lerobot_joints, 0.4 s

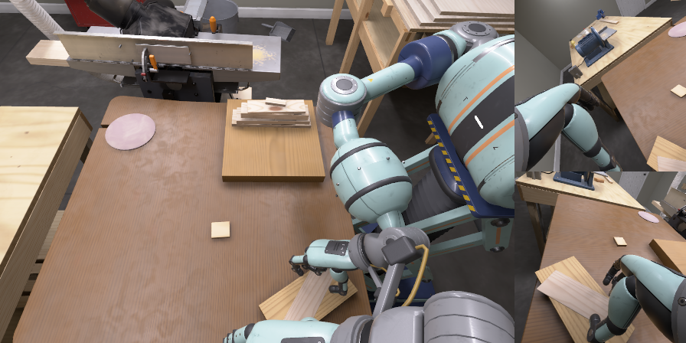R joints 84 -19 -93 85 -127 101 -43, 423 244 42, 3 29 -96, 86 -49 -12, 36, tips 15 12 112, 15 83 113, 7 44 72, -10 40 64. L joints 90 68 -58 108 77 -91 36, 530 365 261, -1 0 -100, -100 0 1, 96, tips 15 12 123, 21 -106 124, 4 -106 125, -13 -107 122. Torso joints 407. Camera 563 375 659, -2 -56 -83, -100 1 2
{"right_j1.pos": 84.4, "right_j2.pos": -19.3, "right_j3.pos": -92.6, "right_j4.pos": 84.9, "right_j5.pos": -127.2, "right_j6.pos": 100.6, "right_j7.pos": -42.7, "right_grip.pos": 38, "right_thumb_x.pos": 15.3, "right_thumb_y.pos": 11.8, "right_thumb_z.pos": 111.6, "right_index_x.pos": 15.3, "right_index_y.pos": 82.6, "right_index_z.pos": 112.6, "right_middle_x.pos": 6.6, "right_middle_y.pos": 43.7, "right_middle_z.pos": 72.0, "right_ring_x.pos": -10.2, "right_ring_y.pos": 40.5, "right_ring_z.pos": 64.4, "left_j1.pos": 90.3, "left_j2.pos": 68.4, "left_j3.pos": -58.3, "left_j4.pos": 108.0, "left_j5.pos": 76.8, "left_j6.pos": -91.1, "left_j7.pos": 35.9, "left_grip.pos": 100, "left_thumb_x.pos": 15.0, "left_thumb_y.pos": 12.0, "left_thumb_z.pos": 123.1, "left_index_x.pos": 21.1, "left_index_y.pos": -105.6, "left_index_z.pos": 124.2, "left_middle_x.pos": 4.0, "left_middle_y.pos": -106.2, "left_middle_z.pos": 125.3, "left_ring_x.pos": -12.6, "left_ring_y.pos": -106.9, "left_ring_z.pos": 121.5, "t1.pos": 407.2}

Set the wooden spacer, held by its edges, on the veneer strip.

{"right_j1.pos": 90.1, "right_j2.pos": -11.2, "right_j3.pos": -91.5, "right_j4.pos": 84.3, "right_j5.pos": -124.7, "right_j6.pos": 94.5, "right_j7.pos": -61.7, "right_grip.pos": 38, "right_thumb_x.pos": 15.4, "right_thumb_y.pos": 11.8, "right_thumb_z.pos": 111.8, "right_index_x.pos": 15.3, "right_index_y.pos": 81.6, "right_index_z.pos": 112.7, "right_middle_x.pos": 6.6, "right_middle_y.pos": 43.7, "right_middle_z.pos": 73.5, "right_ring_x.pos": -10.2, "right_ring_y.pos": 40.5, "right_ring_z.pos": 65.4, "left_j1.pos": 90.4, "left_j2.pos": 68.4, "left_j3.pos": -58.3, "left_j4.pos": 107.8, "left_j5.pos": 76.8, "left_j6.pos": -91.2, "left_j7.pos": 35.7, "left_grip.pos": 100, "left_thumb_x.pos": 15.0, "left_thumb_y.pos": 12.0, "left_thumb_z.pos": 123.1, "left_index_x.pos": 21.1, "left_index_y.pos": -105.6, "left_index_z.pos": 124.2, "left_middle_x.pos": 4.0, "left_middle_y.pos": -106.2, "left_middle_z.pos": 125.3, "left_ring_x.pos": -12.6, "left_ring_y.pos": -106.9, "left_ring_z.pos": 121.5, "t1.pos": 406.0}
